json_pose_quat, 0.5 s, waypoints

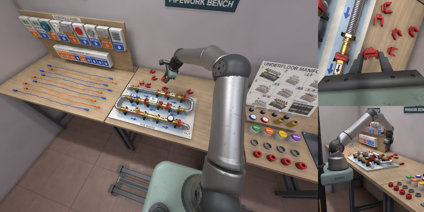R 654 307 133, 11 38 -92, 89 38 26, 39. Base. Camera 3 170 708, 57 16 -81, 27 -96 0
{"arm": {"position": [0.654, 0.307, 0.133], "rotation": [0.055, -0.524, -0.828, -0.193], "gripper": 0.039}, "base": [0.000, 0.000, 0.000]}

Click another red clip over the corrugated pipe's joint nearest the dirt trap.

{"arm": {"position": [0.586, 0.320, 0.116], "rotation": [0.254, -0.648, -0.666, -0.270], "gripper": 0.029}}
